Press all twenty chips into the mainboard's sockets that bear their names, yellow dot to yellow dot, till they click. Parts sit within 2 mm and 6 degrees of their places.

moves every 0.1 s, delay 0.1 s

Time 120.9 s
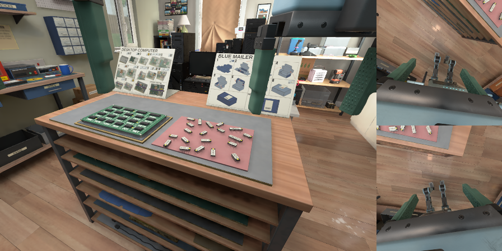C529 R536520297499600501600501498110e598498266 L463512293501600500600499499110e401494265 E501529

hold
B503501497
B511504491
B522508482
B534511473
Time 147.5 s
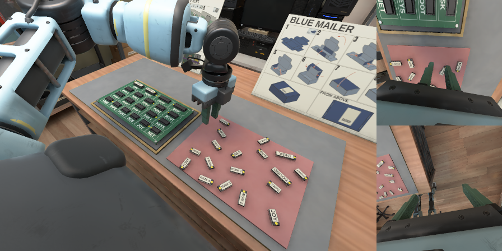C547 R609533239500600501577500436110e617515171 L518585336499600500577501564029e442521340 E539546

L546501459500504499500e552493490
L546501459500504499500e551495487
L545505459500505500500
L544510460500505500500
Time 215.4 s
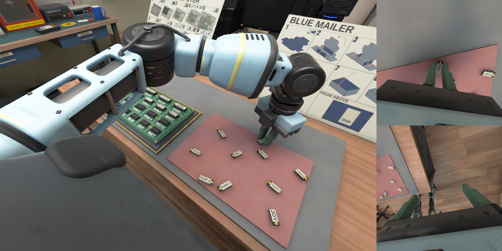C547 R609534239500600501577500436110e617515171 L557598327500600500541500409015e481535333 E539546

L500492500500500500493
L499485501
L494480502500498500500
L488479504500494500500e488485504
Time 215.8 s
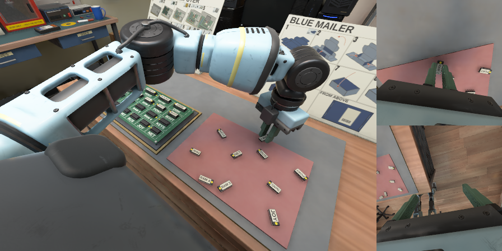C547 R609534239500600501577500436110e617515171 L557594327500600500541500409015e480533333 E539546

L478481510500489500500
L467486514500483500500
L456493518500478501500
L449497520500474501500
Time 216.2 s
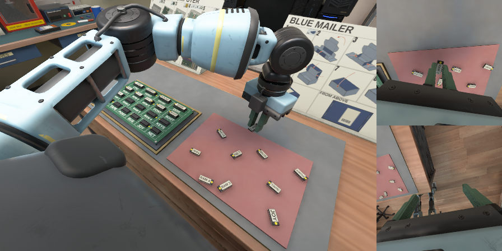C547 R609534239500600501577500436110e617515171 L545587332500600500559500419015e471529336 E539546

L446499522500472500500e447497511
L446499522500472500500e446496507
L447500522499473500500e447498503
L447500522500473501500
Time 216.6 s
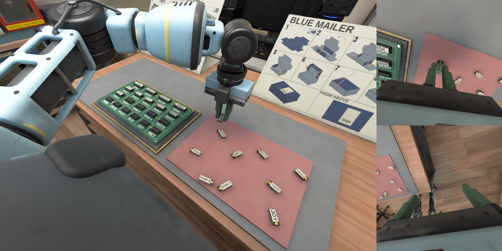C547 R609534239500600501577500436110e617515171 L522586341500600500586500449015e448527341 E539546

L447500521500473501500
L447499522500472500500
L446501522500472500500
L447500522500473501500e453505488
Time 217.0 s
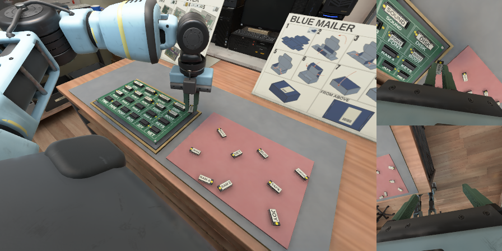C547 R609533239500600501577500436110e617514171 L499585351500600500599500489015e425528340 E539546

L447500522500473501500e457505486
L448500522500473500500e458509484
L447501522500472500500e462511483
L447501522500472500500e465511482
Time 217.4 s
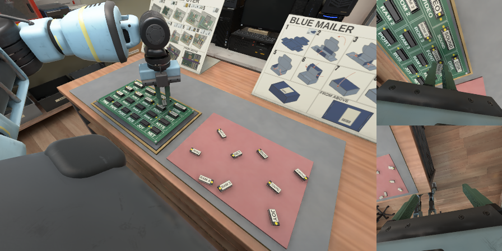C547 R609534239500600501577500436110e617515171 L476586360500600500596500530015e406532334 E539546

L447504522500473501500e468511481
L448507522500474501500e472510482
L455509519500476500500
L463510516501480500500
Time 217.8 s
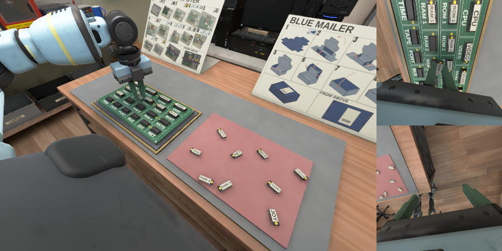C547 R609534239500600501577500436110e617515171 L453589370499600499576501565015e392537326 E539546

L474508511501487501500
L484505507500492501500
L493502503500496500500
L498501501
